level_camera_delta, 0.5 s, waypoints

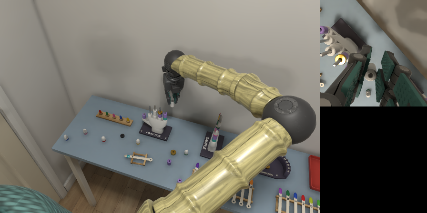R 56 823 811, -2 99 14, 98 -1 19, 18. Base. Camera 1824, 0 74 68, 100 0 0

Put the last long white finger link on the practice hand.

R405461490499400500494 B500500500
